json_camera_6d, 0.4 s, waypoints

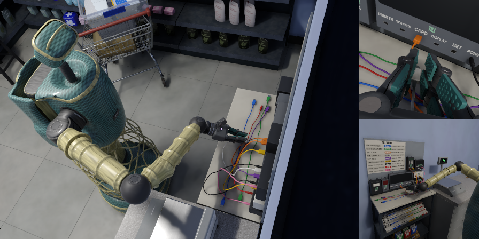R 308 90 1582, 96 27 10, -18 84 -52, 15. Base. Camera 1503, -15 -54 -83
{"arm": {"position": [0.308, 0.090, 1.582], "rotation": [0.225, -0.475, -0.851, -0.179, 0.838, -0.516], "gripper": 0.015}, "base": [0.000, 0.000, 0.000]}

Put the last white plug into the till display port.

{"arm": {"position": [0.318, 0.108, 1.568], "rotation": [0.148, -0.443, -0.884, -0.354, 0.811, -0.466], "gripper": 0.000}, "base": [0.000, 0.000, 0.001]}
